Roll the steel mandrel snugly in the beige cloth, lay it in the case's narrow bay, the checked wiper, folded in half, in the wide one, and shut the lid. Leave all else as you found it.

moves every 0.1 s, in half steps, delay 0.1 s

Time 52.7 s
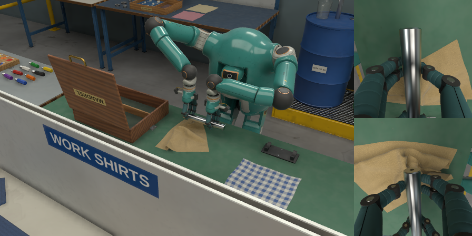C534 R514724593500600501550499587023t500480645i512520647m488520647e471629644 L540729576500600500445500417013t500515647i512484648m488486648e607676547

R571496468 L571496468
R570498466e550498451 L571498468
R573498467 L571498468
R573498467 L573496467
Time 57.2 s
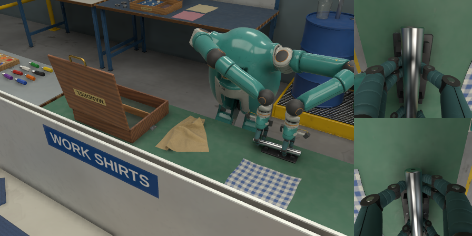C534 R594738558500600500554499584026t500480645i512523647m488524648e543657608 L619741540500600500445500416014t500515646i512484648m488485648e684654566

R496504497t500495500i500502499m500502499 Lt500506500i500495500m500495500
Rt500489501i500509499m500509499 Lt500513500i500487500m500487500
Ri500508499m500509499 Lt500521499i500480499m500479499
Ri500507499m500508499 Lt500521498i500480498m500479498
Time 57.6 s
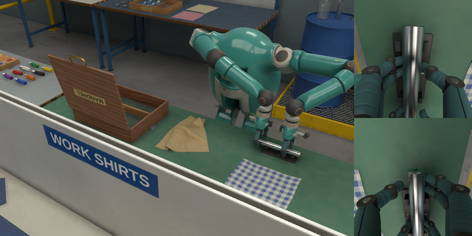C534 R594739558500600500554500584040t500472645i512530647m488530647e543657608 L619741540500600500445500416028t500523646i512477647m488478647e683654566

Rt500497500i500502500m500502500 Lt500516498i500484498m500483498
Ri500499500m500498500 L503502501t500502499i500490498
Rt500499500 Lt500495501i500497500m500497500
Lt500493501i500506501m500506501
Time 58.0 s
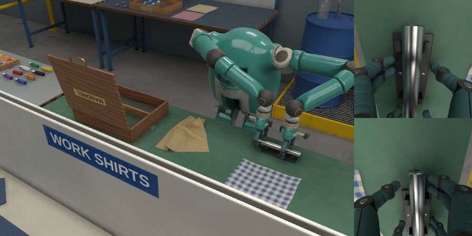C534 R594739558500600500554500584049t500468646i512533647m488533647e543657608 L619741540500600500445500416063t500539644i512459645m488459645e683655566

Li500509501m500508501
R501500502 Li500508501m500508501
hold
Lt500495500i500504500m500504500
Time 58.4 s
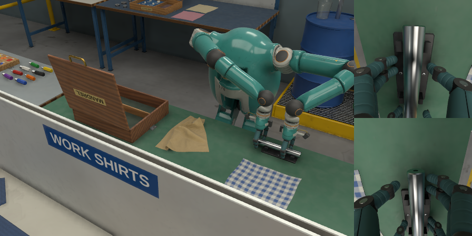C534 R594739558500600500554500584048t500467646i512533647m488532647e543657608 L619741541501600500446501416052t500534645i512465646m488465647e683655566

Lt500494499m500504499
Lt500494499i500504499
R500490500 L499494498t500494499i500505499m500505499
R500474500 L499480498t500494499i500506499m500506499
